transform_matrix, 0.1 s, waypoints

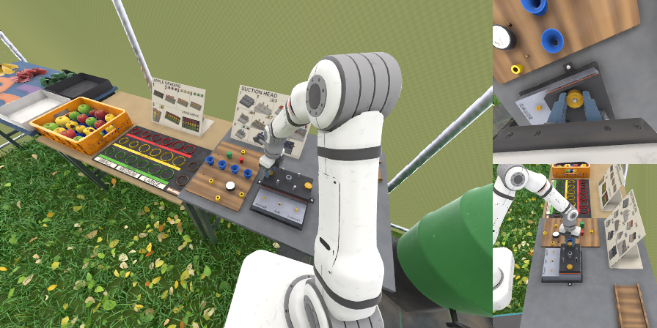R 493 216 102, 0 0 -100, 91 -41 0, 27. Base. Camera -2 173 737, 62 19 -76, 29 -96 0
matrix: 0.412 0.911 0.001 0.493 0.911 -0.412 -0.002 0.216 -0.002 0.001 -1.000 0.102; gripper: 0.027
base: 0.000 0.000 0.000

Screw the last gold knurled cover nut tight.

matrix: 0.419 0.908 0.001 0.492 0.908 -0.419 -0.002 0.216 -0.001 0.001 -1.000 0.102; gripper: 0.036
base: -0.001 0.000 0.000
